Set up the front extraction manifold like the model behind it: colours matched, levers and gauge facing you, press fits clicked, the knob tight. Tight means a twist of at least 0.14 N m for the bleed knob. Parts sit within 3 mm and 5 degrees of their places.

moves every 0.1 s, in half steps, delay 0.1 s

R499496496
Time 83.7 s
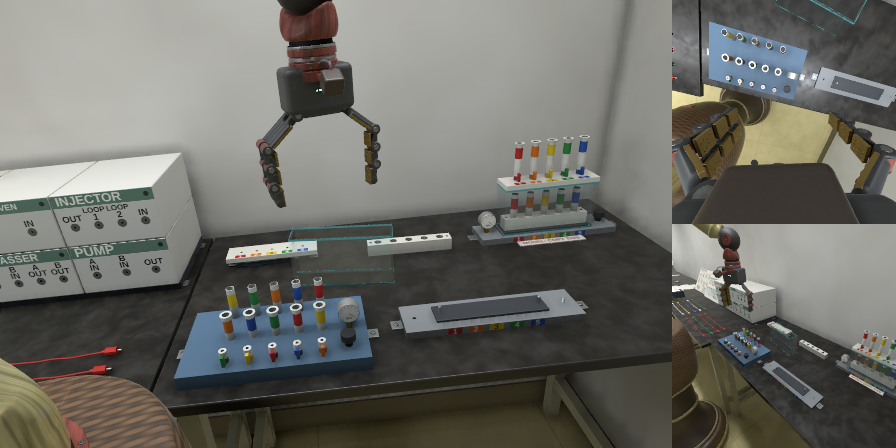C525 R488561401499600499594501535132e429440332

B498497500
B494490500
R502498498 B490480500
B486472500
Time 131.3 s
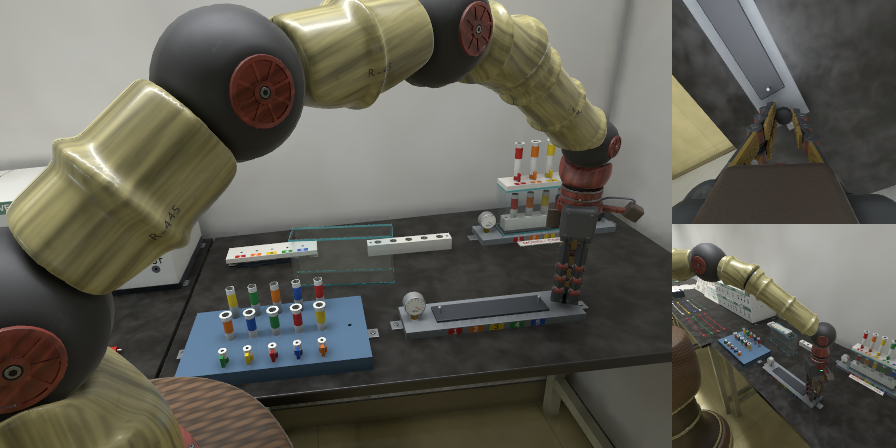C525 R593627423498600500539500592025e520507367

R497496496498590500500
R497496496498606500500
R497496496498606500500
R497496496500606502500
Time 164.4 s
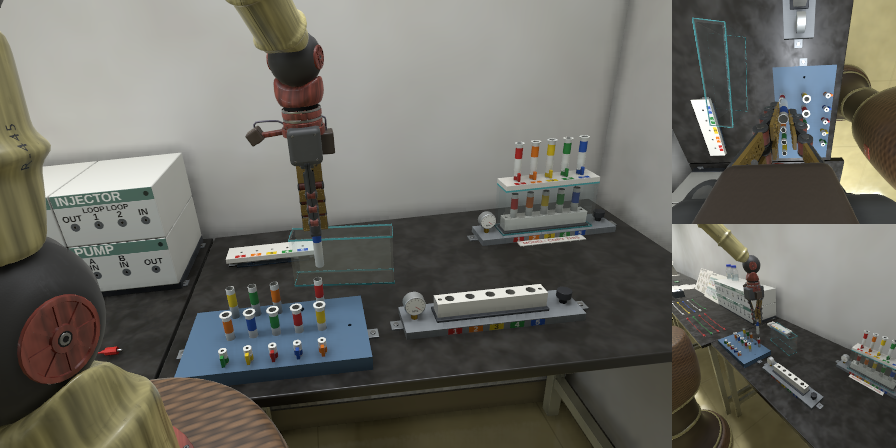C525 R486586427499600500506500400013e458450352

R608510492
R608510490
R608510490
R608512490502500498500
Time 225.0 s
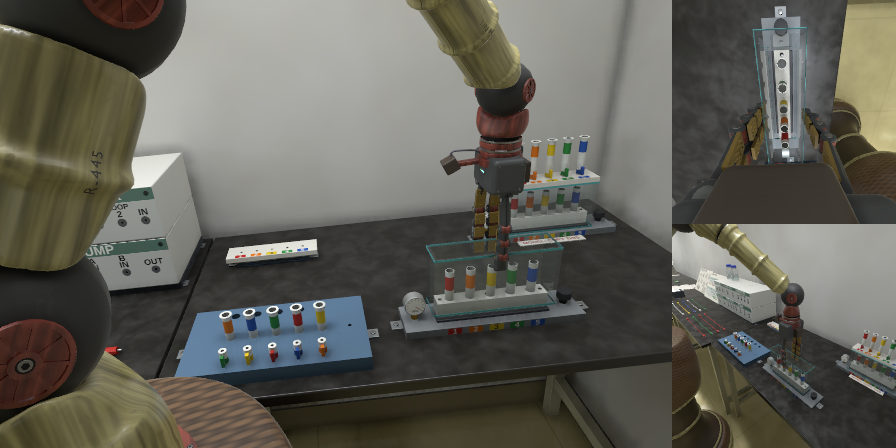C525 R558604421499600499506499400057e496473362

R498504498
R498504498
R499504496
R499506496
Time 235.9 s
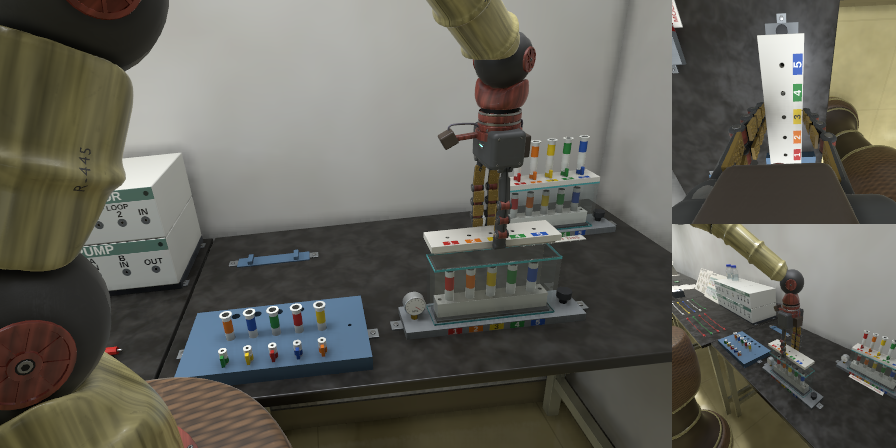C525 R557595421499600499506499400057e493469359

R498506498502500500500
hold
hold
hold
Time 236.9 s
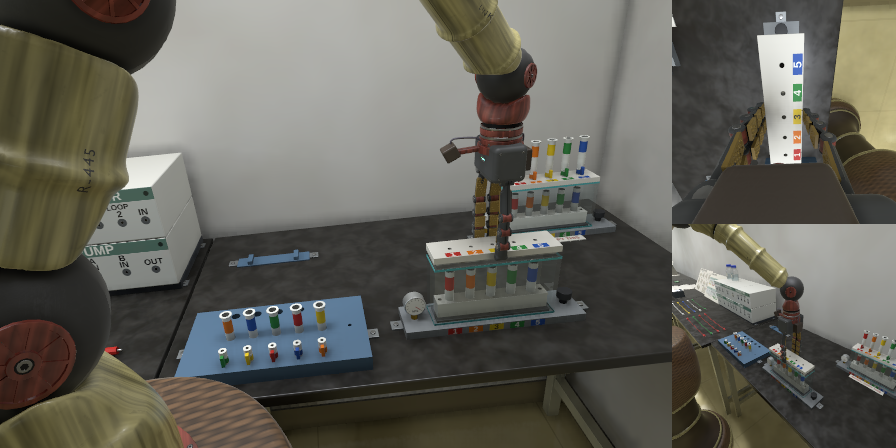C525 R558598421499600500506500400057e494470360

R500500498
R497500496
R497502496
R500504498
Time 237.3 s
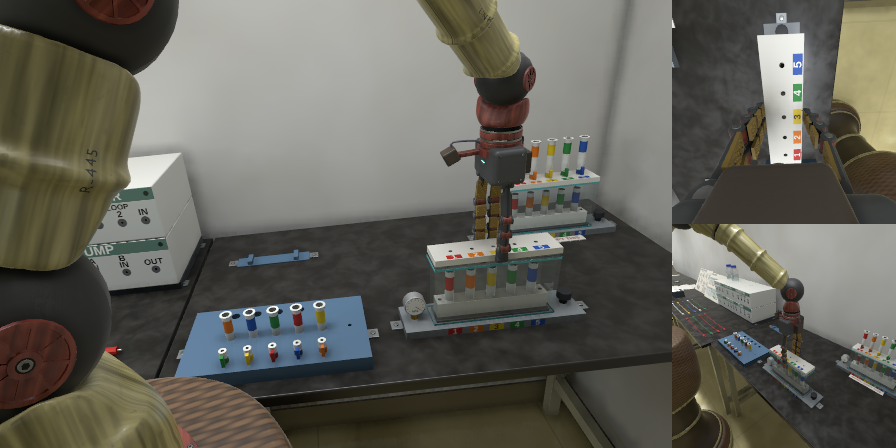C525 R558599421500600500506500400057e494471360

R500504498
R498504498
R498502498
hold
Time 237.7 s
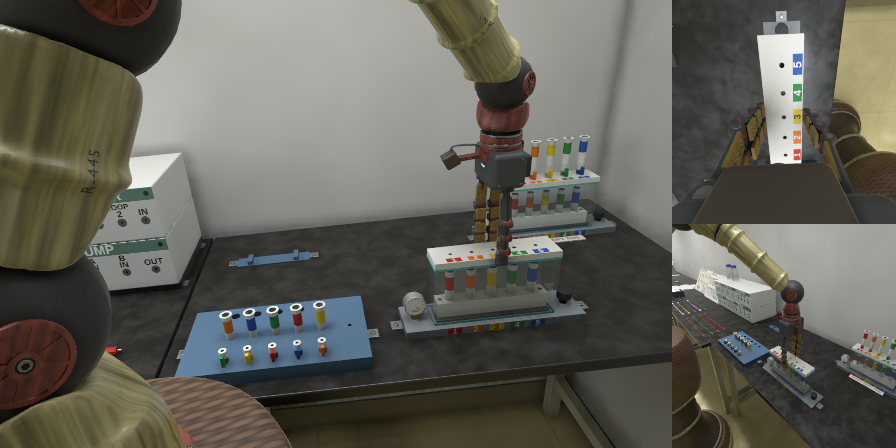C525 R558601421500600500506500400057e495472361

hold
R497500496502500500510
R497498496
R497496496500500500500
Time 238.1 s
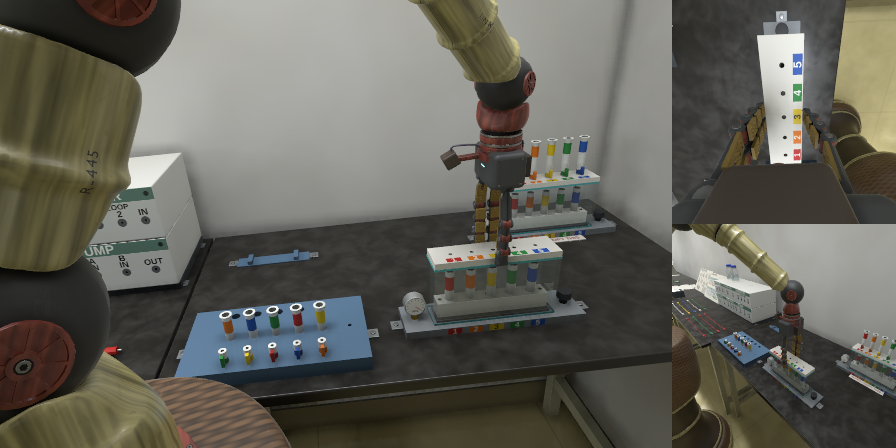C525 R558601421500600500507500400057e495472361

hold
hold
hold
hold
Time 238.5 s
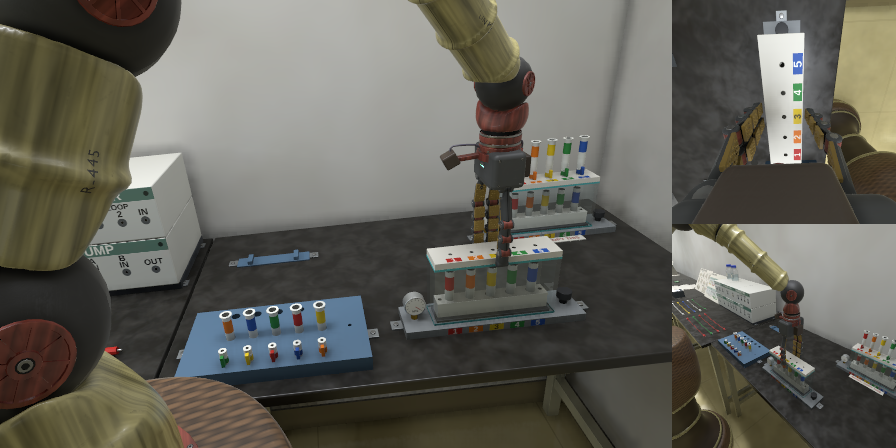C525 R558601421500600500507500400067e495472361

hold
R500482498
R497462496
R489440494
R478432492
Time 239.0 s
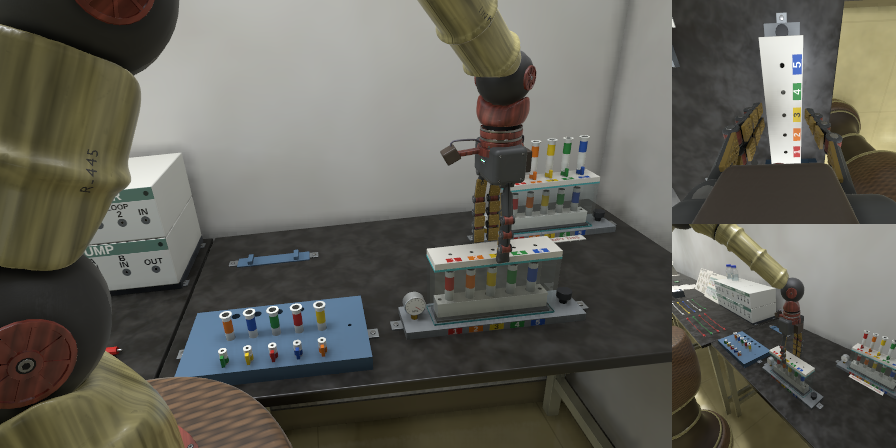C525 R558596421500600500507500400067e493468359

R468446489500496500500
R463470488500492500460
R465490488500482500460
R468496489500470500460
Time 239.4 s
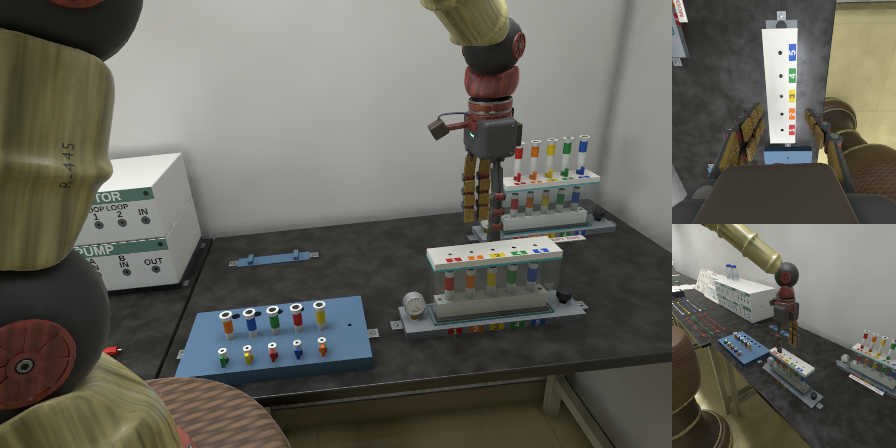C525 R551587419501600500511500401067e486462355

R455504485498464502500
R440510482500464500500
R427516478500462500465
R425514476500462500500
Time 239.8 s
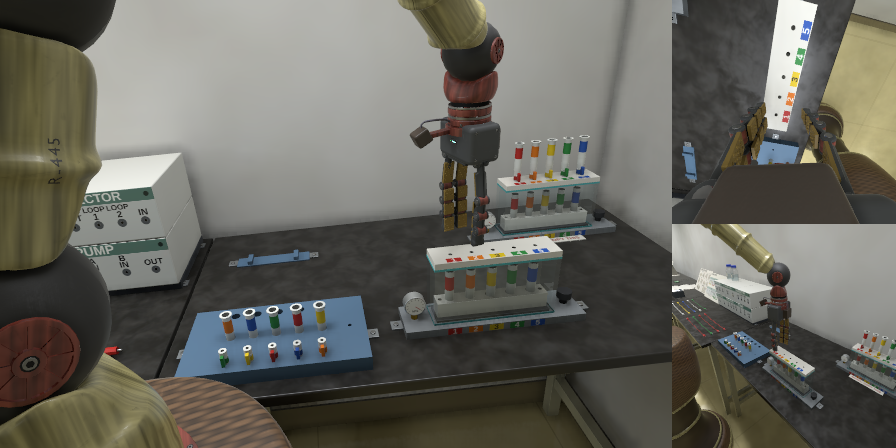C525 R540589416501600500537500407049e480458352

R425516476500462500500
R427518476500462502500
R425518476498462502500
R427516478500464500500
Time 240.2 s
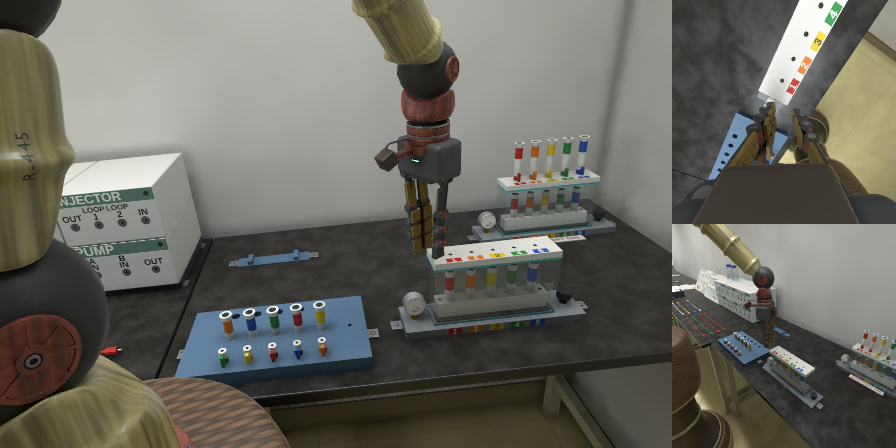C525 R524593411500600500562500422026e473454349

R425516478500464500500
R425516476500462502500
R425518476498462502500
R425516478500462500500
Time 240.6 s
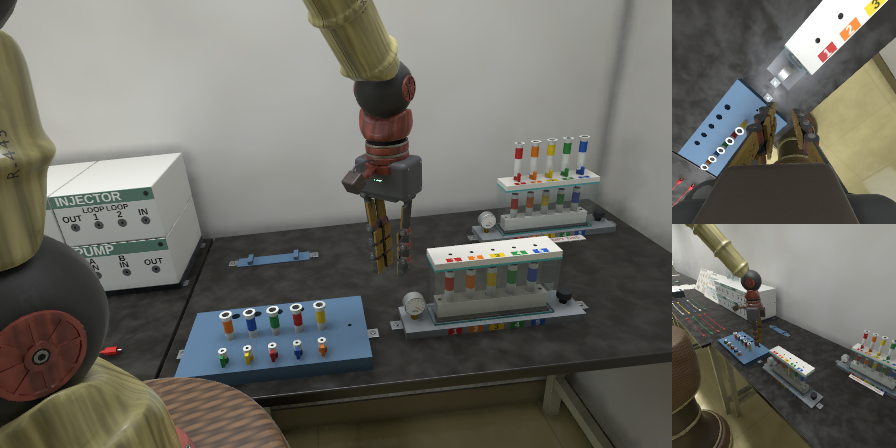C525 R508598407500600500582500442026e466452347

R425516478500462500500
R425516476500464502500
R427516478500464502500
R427518478500462502500
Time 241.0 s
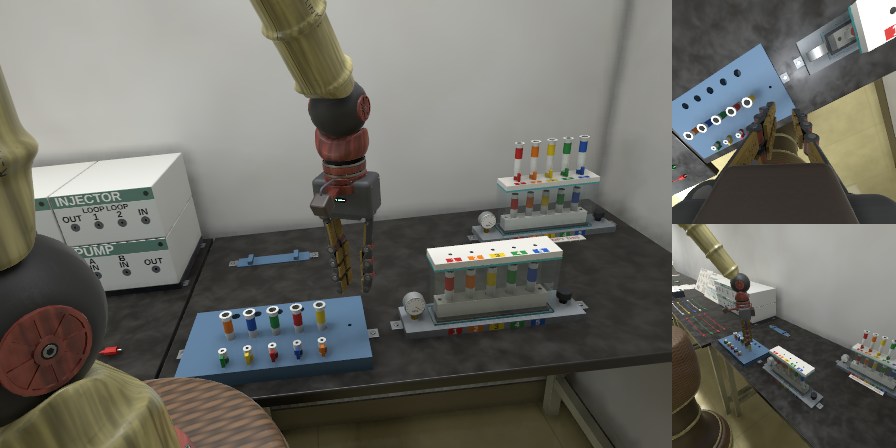C525 R492602402500600500594500467026e459450345

R427516478500464502500
R432516479500466500500
R449512484500468500500
R468508489498472502500e494498511
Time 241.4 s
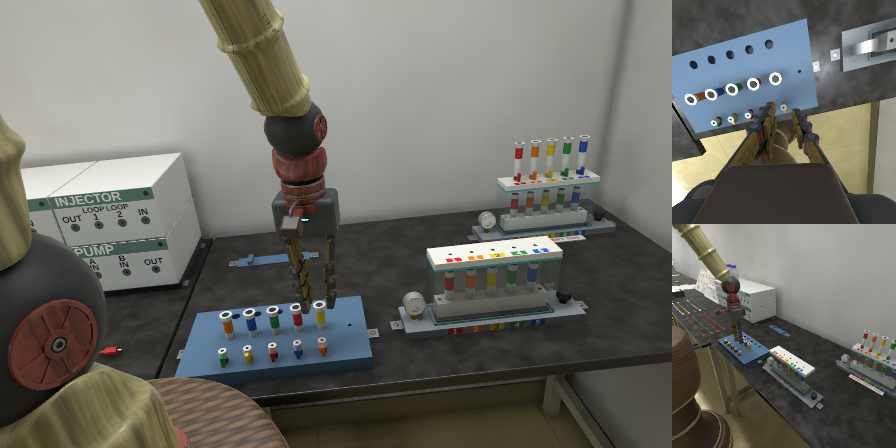C525 R477606398501600500600499494026e453450344

R474512490498482502500
R474522490500490502500
R476536490
R483542495
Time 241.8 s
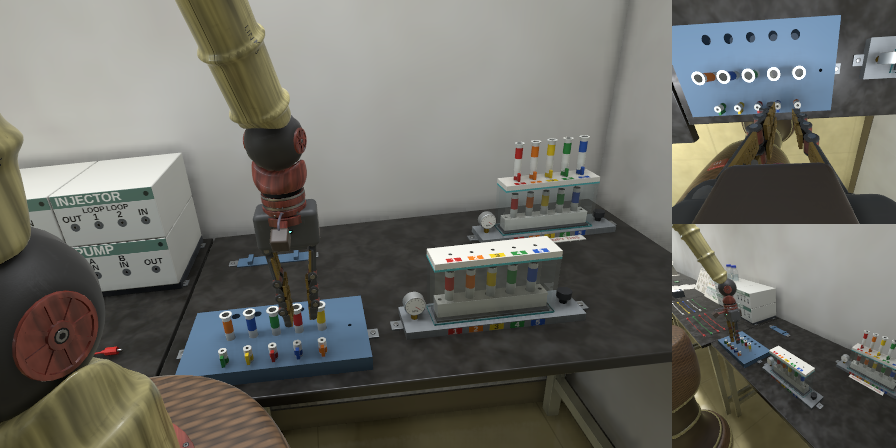C525 R472611396500600499600500506026e453452347

R491538495
R498522498
R500508498
hold
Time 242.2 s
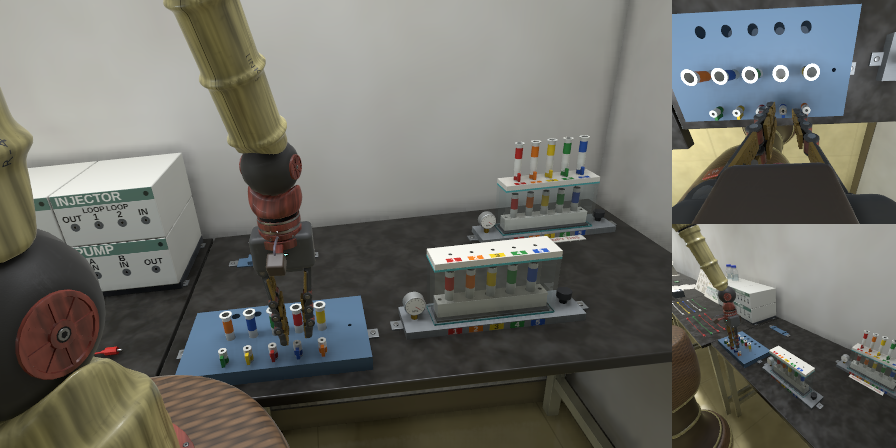C525 R470618396500600499600500506026e454455352

hold
hold
hold
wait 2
R497506496
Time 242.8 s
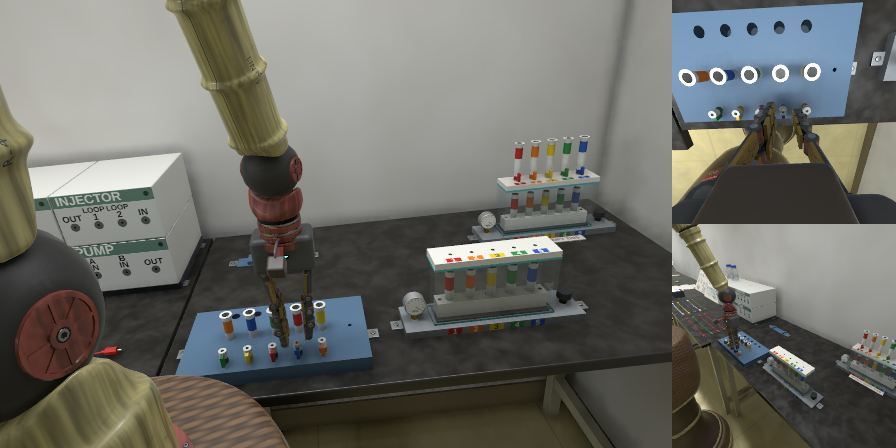C525 R470618396500600500600501506026e454455352

R497516496500498500500
R498524498
R498526498
R498522498
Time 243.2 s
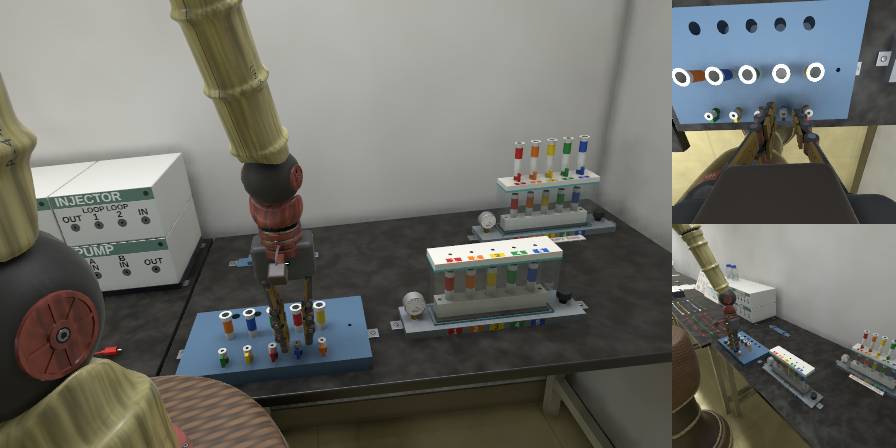C525 R470622396499600499600501507026e456458356

R500512498
hold
hold
hold
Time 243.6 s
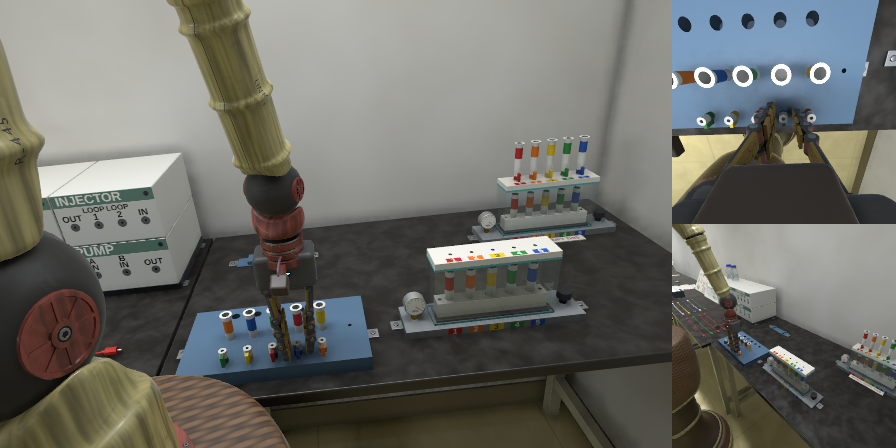C525 R470625396499600499600501507026e456460357

R500498498500500500474
hold
hold
hold
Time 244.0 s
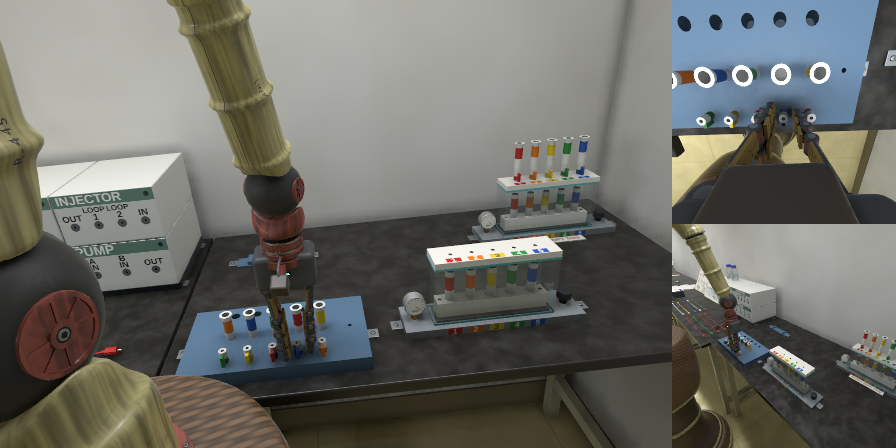C525 R470625396499600499600501507026e456460357

hold
hold
hold
hold
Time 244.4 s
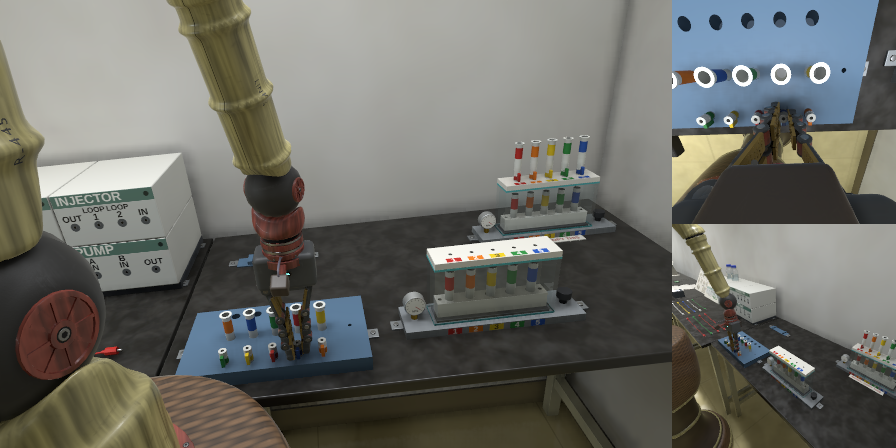C525 R470625396499600499600501507012e456460357

hold
hold
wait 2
R498482498
R498462498
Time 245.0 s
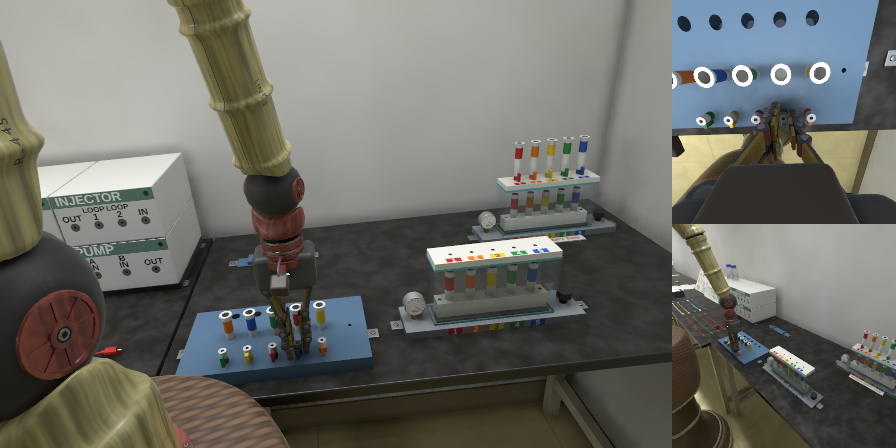C525 R470625396499600499600501507011e456459356

R499434496
R500410498
R504396499
R514396502
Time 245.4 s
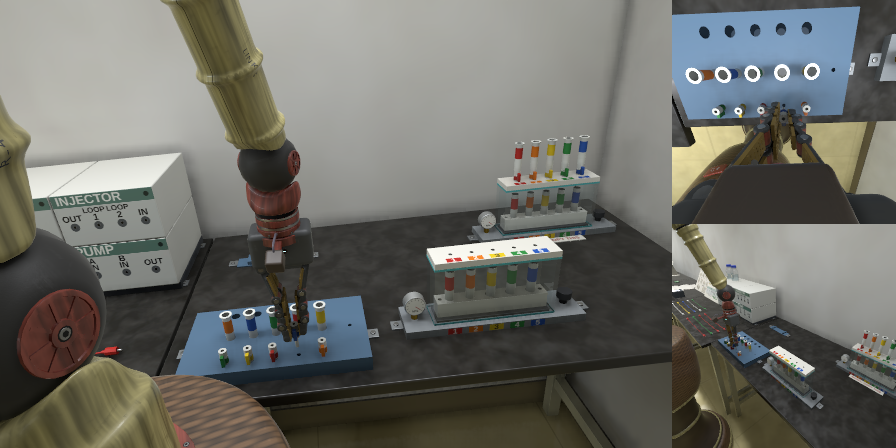C525 R470610396500600500600500507011e451449343

R536406506
R557420513
R580444519
R595464520
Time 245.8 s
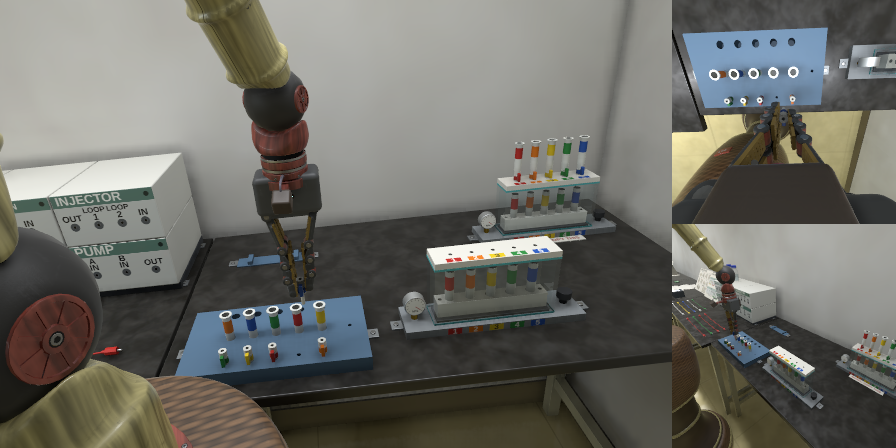C525 R479591398499600500600501507011e452444335

R603478523
R605484523
R603488521
R603488521
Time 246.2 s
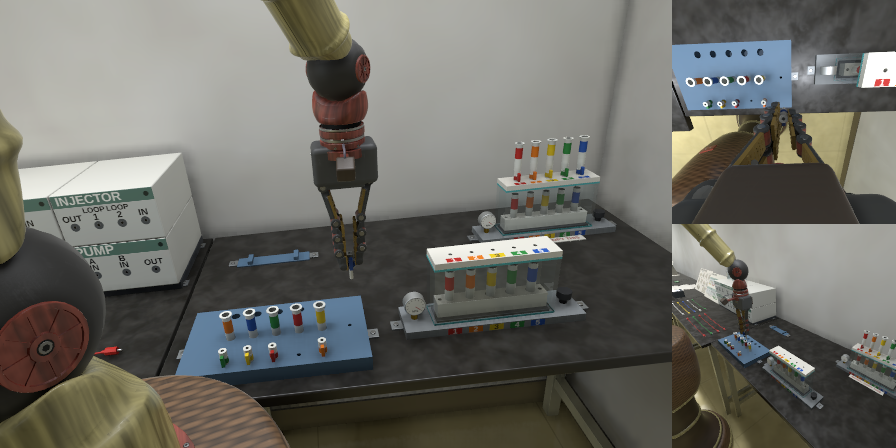C525 R501588403498600499600502507011e461446341

R603486521
R601486521
R601486521
R603486521
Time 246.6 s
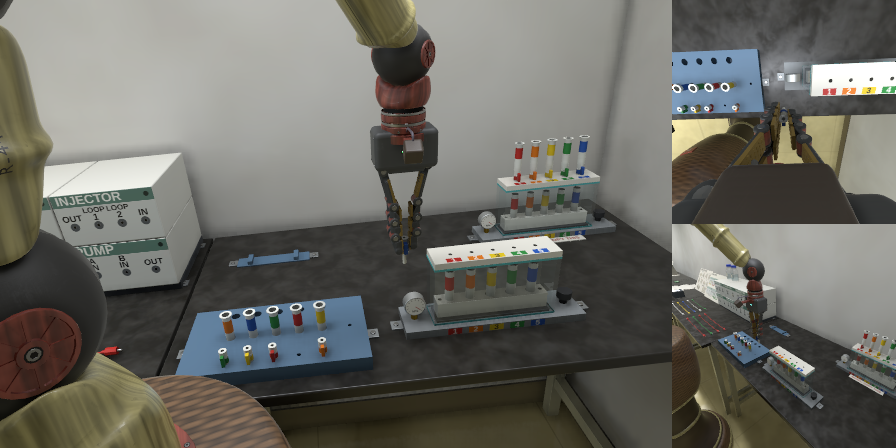C525 R523585409498600499600502507011e473451347

R603486521
R601486521
R599486522
R601486521
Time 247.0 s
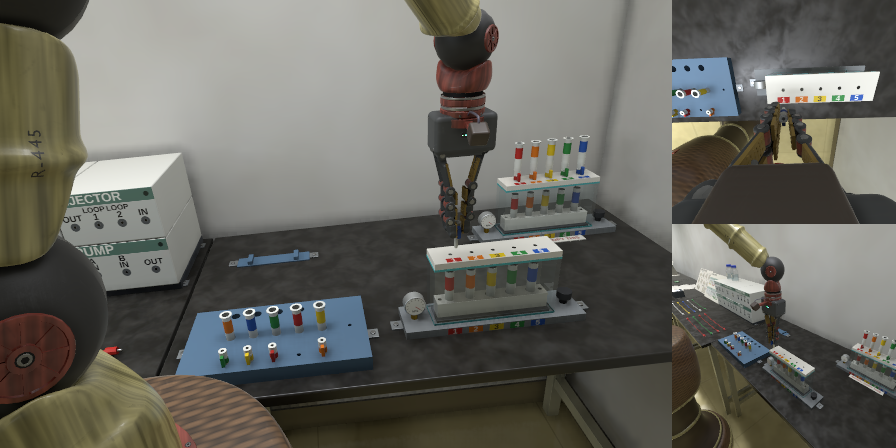C525 R545583414498600499600502507011e485458352

R601486521
R597488520
R586494518
R571502514
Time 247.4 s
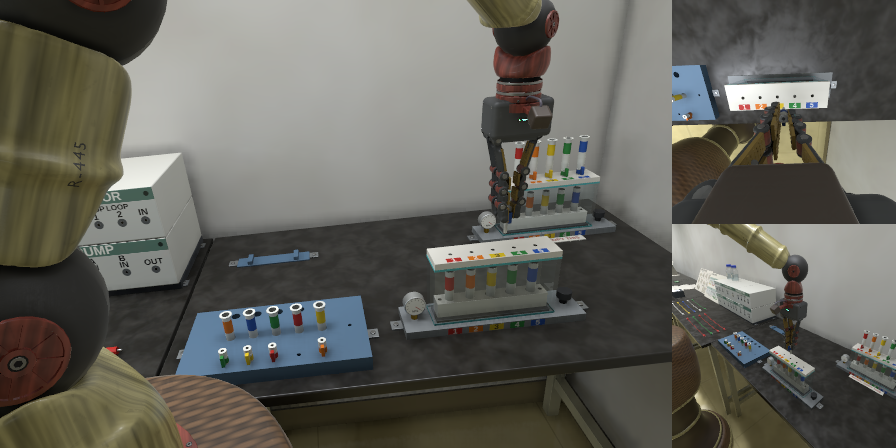C525 R567581419498600499600502507011e497468358

R550520510
R529532505
R510530500
R502518500
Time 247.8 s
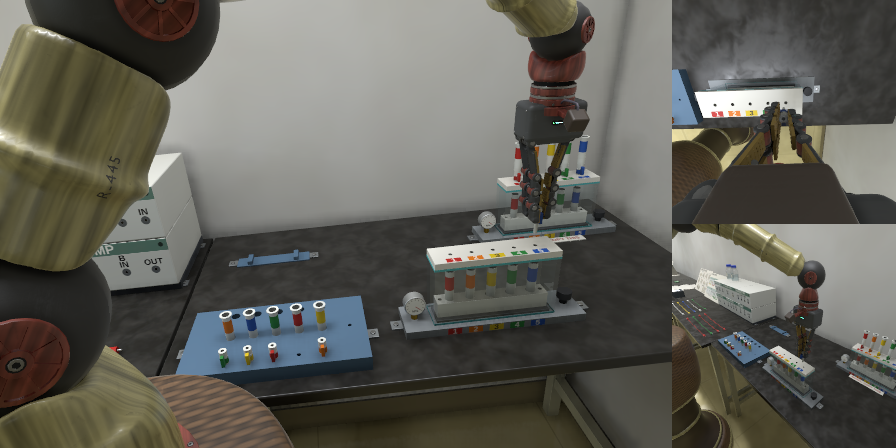C525 R577587422498600499600502507011e503475360

R497506496
hold
hold
R498498498
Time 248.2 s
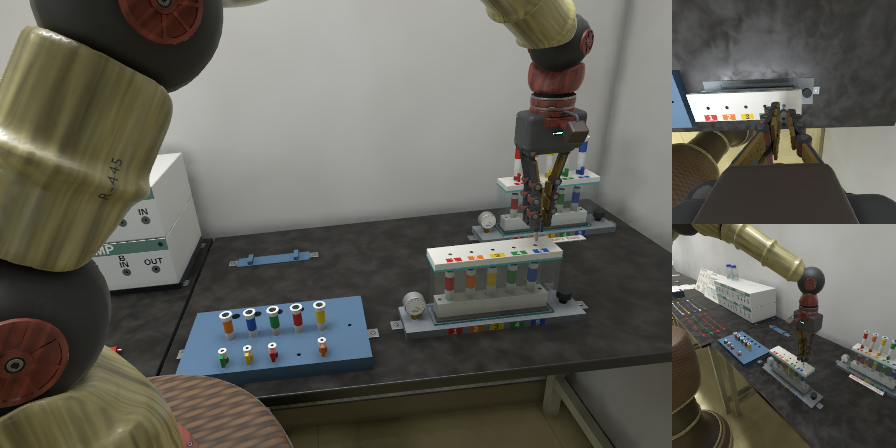C525 R577588422499600500600501507011e503475360

hold
hold
hold
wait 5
R500500498
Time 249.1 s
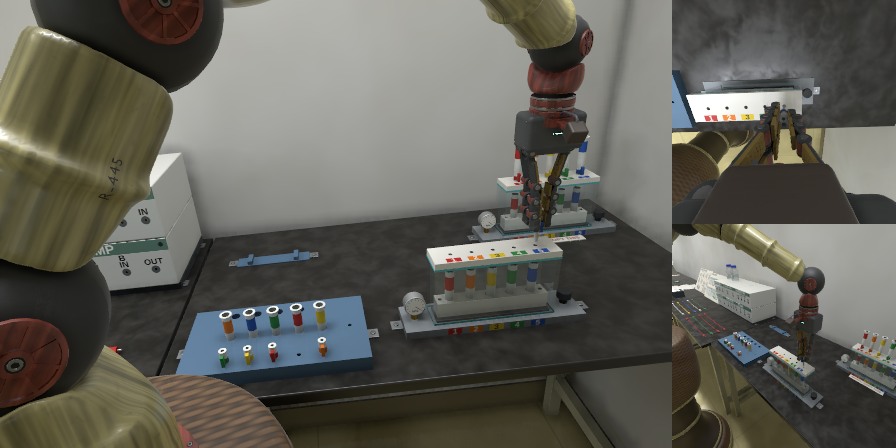C525 R577589422499600500600501507011e503475361

R500504500502502500500
R500506498
R499504496
R499504496
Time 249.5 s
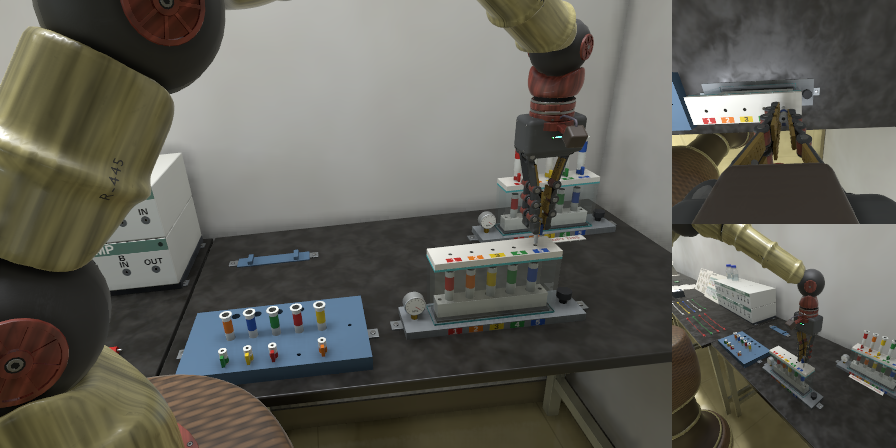C525 R577590422499600500600501506011e504476361

R498504498
R498502498
hold
hold
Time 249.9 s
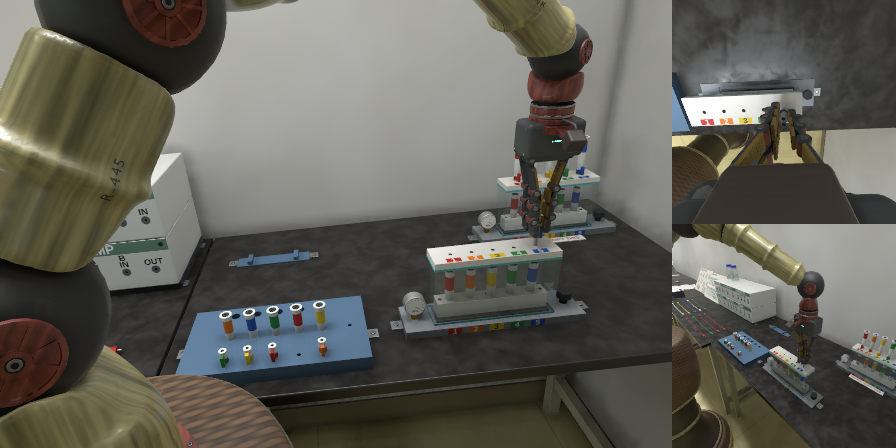C525 R577592422499600500600501506011e504476361

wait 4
R497496496
hold
hold
hold
R499498496
R500502498
R500506498
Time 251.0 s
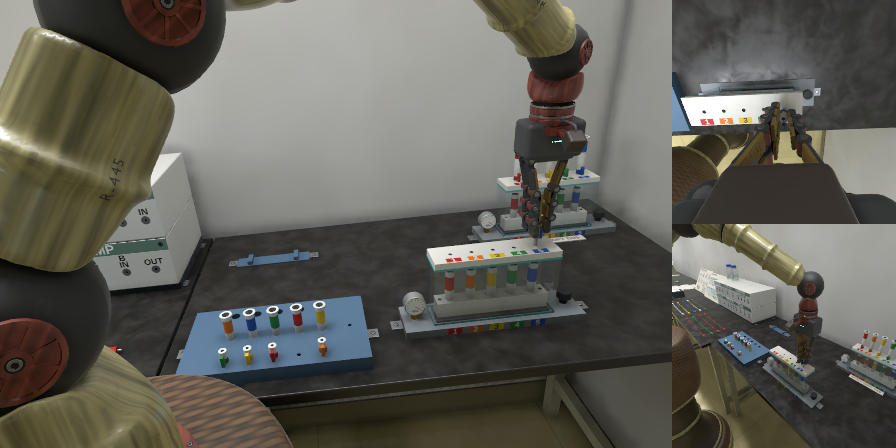C525 R577592422499600500600501506011e504476361

R498508498
R497506496
R497506496
R499506496
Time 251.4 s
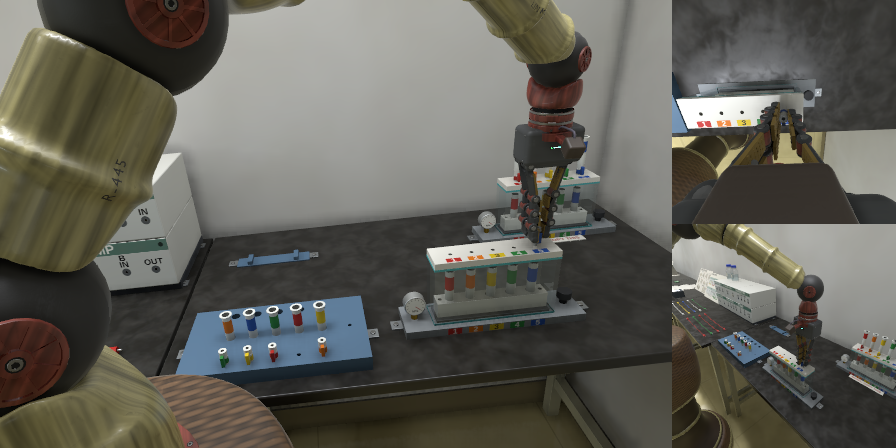C525 R577594422499600500600501506011e505477361

R500508498
R498508498
R498506498
R497510496
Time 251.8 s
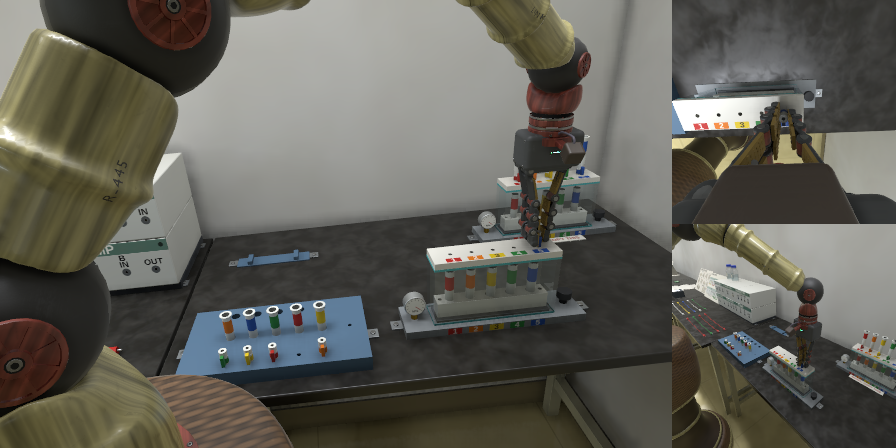C525 R577596422499600500600501506011e505478362

R497514496
R497516496
hold
R497516496
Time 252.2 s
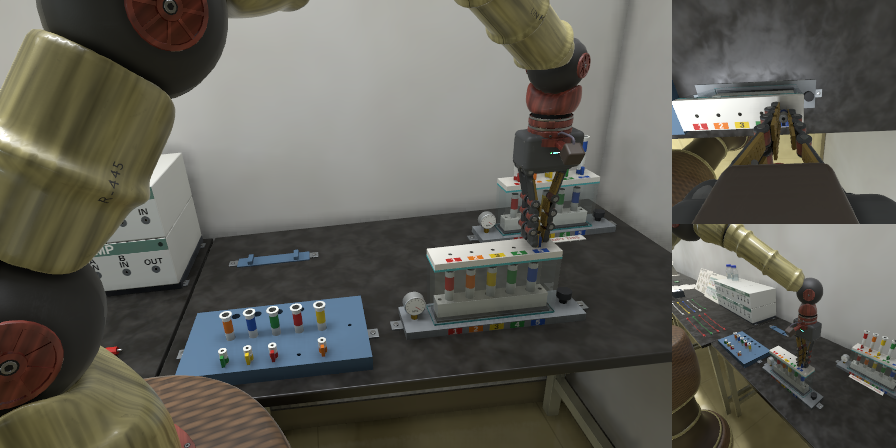C525 R577596422499600500600501506011e505479362

hold
hold
R497506496
R499498496
R499496496
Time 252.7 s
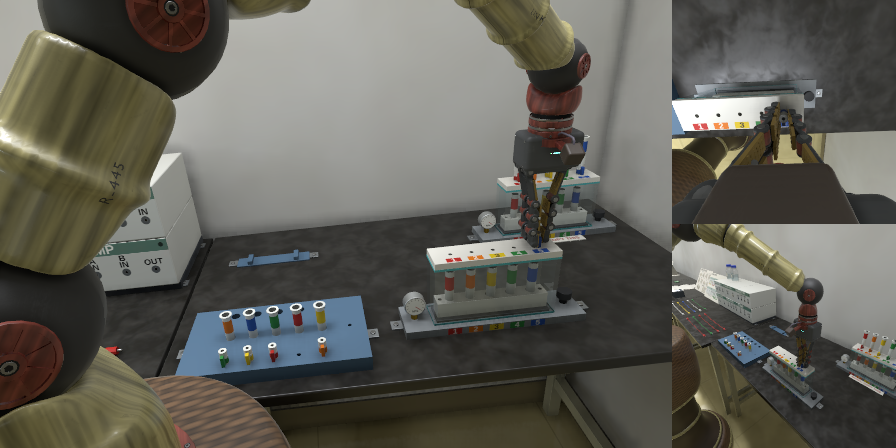C525 R577596422499600500600501506011e505479362

R497496496500500500510
hold
hold
hold
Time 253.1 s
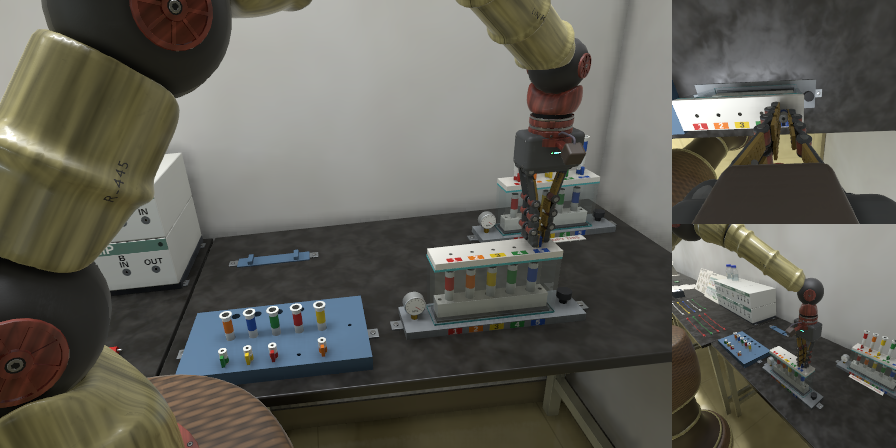C525 R577596422499600500600501506011e505478362

hold
hold
hold
hold
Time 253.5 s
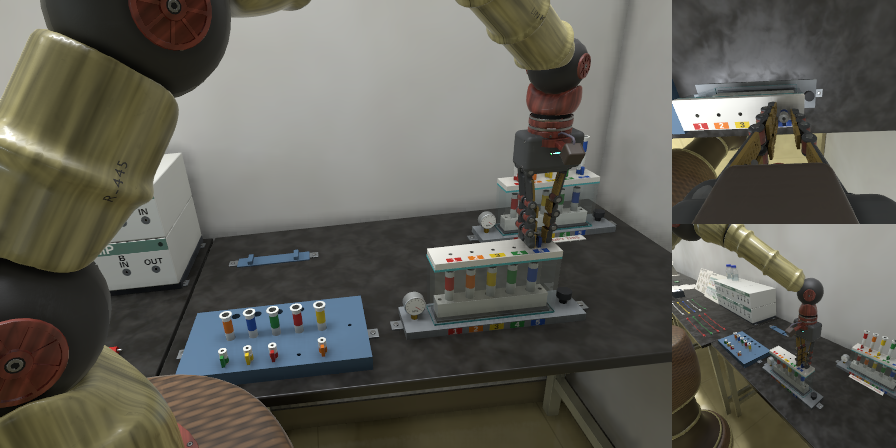C525 R577596422499600500600501506021e505478362

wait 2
R500480498
R497462496
R493440495
R483432493
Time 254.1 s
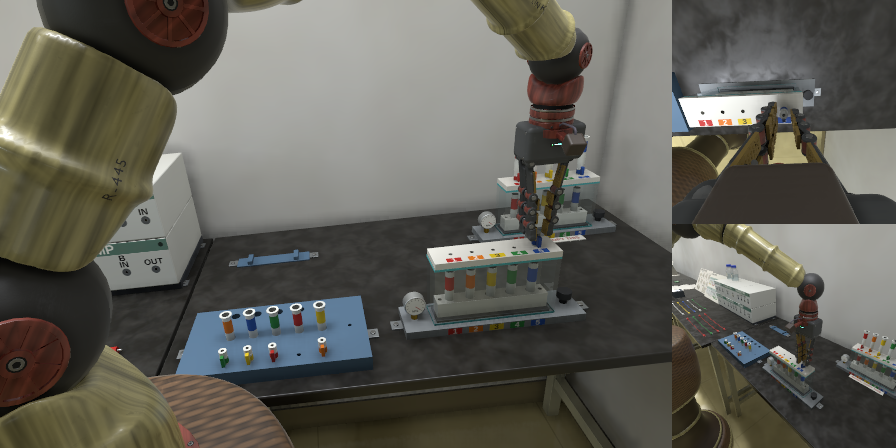C525 R576590422499600500600501506021e503475360

R464444490
R443468487500498500504
R420494483
R405510480
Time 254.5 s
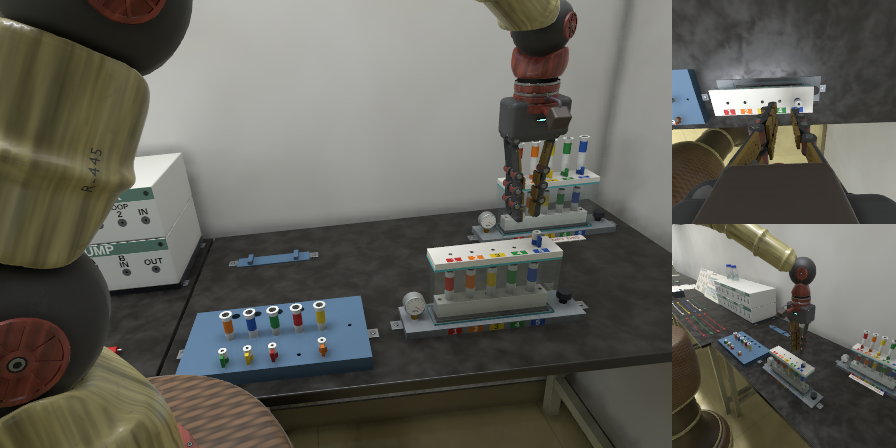C525 R565582420500600501600500507021e494465356

R399518477
R399518477
R399518477
R401518476
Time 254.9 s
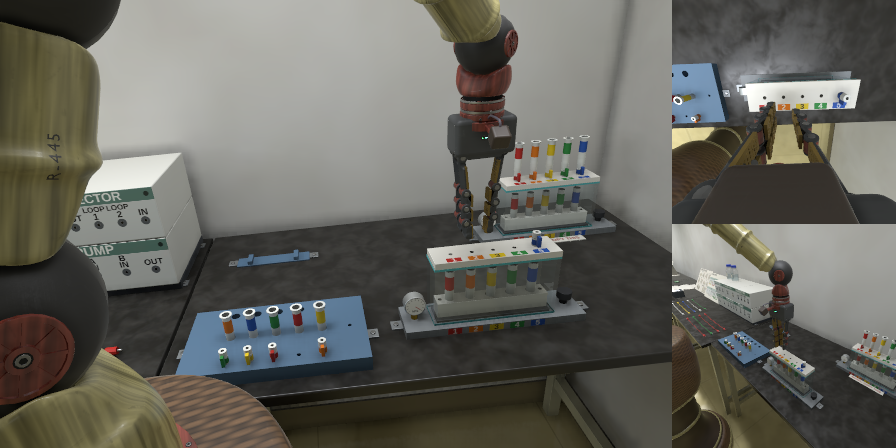C525 R543587415500600500600500507025e483458352

R399518479
R399518479
R399516477
R399518477
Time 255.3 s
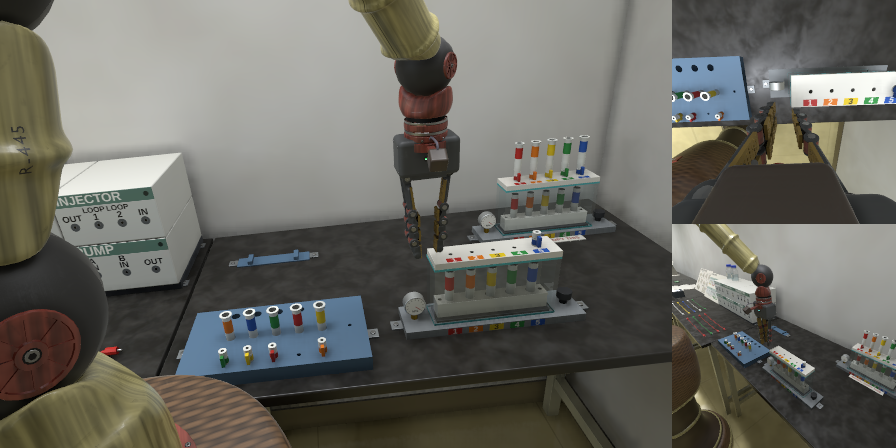C525 R521592411500600500600500507025e472453349

R399518477
R399518479498500502500
R399518479
R399518479
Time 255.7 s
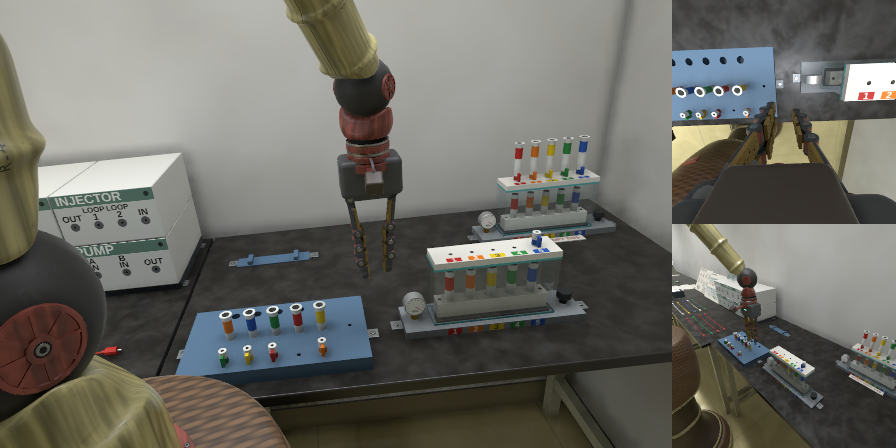C525 R500596406500600500600500506025e462450346

R399518477
R399518477
R399518477
R399518479
